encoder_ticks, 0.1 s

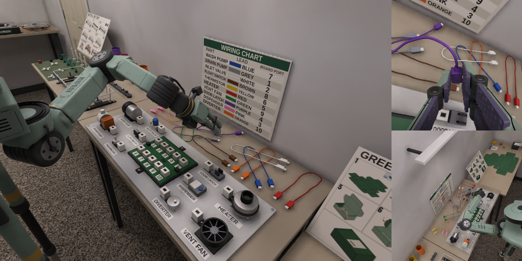R joints -32 109 74 124 112 86 -115, 706 -251 1020, 71 -16 -68, 16 -91 39, 15. Torso joints 617. Base. Camera 214 -679 1450, 57 60 -57, 74 -67 3
1685,3285,2891,3459,3327,3025,735,15,617,0,0,2048

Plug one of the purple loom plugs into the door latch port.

1727,3302,2908,3513,3378,3085,736,0,617,0,0,2048
